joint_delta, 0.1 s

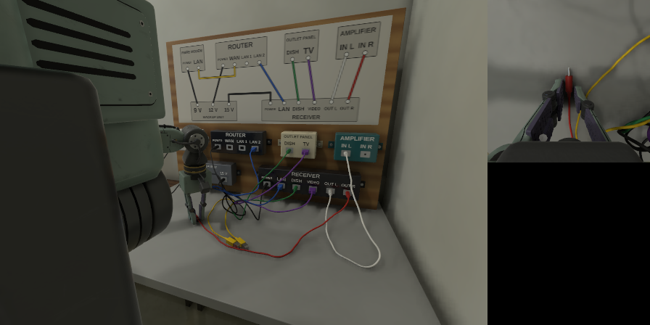R joints -81 96 90 125 -89 -87 -96, 613 145 800, 6 8 -99, 79 -61 0, 18. Torso joints 608. Base. Camera 80 -220 1130, 90 35 -25, 35 -94 -2

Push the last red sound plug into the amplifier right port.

R500499501500502502499491 B500500500
